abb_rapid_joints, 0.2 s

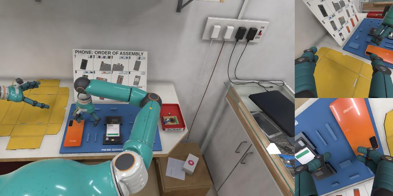R joints 105 52 -64 106 93 -97 19, 471 -84 58, 1 1 -100, 52 85 1, 62, tips 0 -40 140, 12 39 141, -12 39 141. L joints 91 84 -60 110 -65 32 -125, 580 127 155, 43 -75 -50, -90 -40 -19, 126, tips 0 75 145, 12 -74 147, -12 -74 147. Torso joints 403. Base. Camera -247 -166 849, 73 -21 -65, -19 -98 11
T_ROB_R: MoveAbsJ [105.0,52.2,-63.8,106.3,92.8,-96.7,18.7], vmax, fine, tool0;
T_ROB_R: g_MoveTo 61.8;
T_ROB_R: Set_thumb [0.0,-39.7,139.5];
T_ROB_R: Set_index [11.5,39.3,140.5];
T_ROB_R: Set_middle [-11.5,39.3,140.9];
T_ROB_L: MoveAbsJ [90.6,83.7,-59.9,109.6,-65.4,31.9,-124.8], vmax, fine, tool0;
T_ROB_L: g_MoveTo 126.1;
T_ROB_L: Set_thumb [0.0,75.4,145.2];
T_ROB_L: Set_index [11.5,-74.0,146.6];
T_ROB_L: Set_middle [-11.5,-74.0,146.6];
Set_torso [403.1];
Set_base [0.0,0.0,0.0];

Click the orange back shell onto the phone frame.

T_ROB_R: MoveAbsJ [106.4,46.9,-63.8,105.4,92.4,-97.5,5.3], vmax, fine, tool0;
T_ROB_R: g_MoveTo 62.5;
T_ROB_R: Set_thumb [0.0,-40.6,139.6];
T_ROB_R: Set_index [11.5,39.4,140.4];
T_ROB_R: Set_middle [-11.5,38.7,140.7];
T_ROB_L: Set_thumb [0.0,75.5,145.4];
Set_base [-0.2,-0.1,0.0];
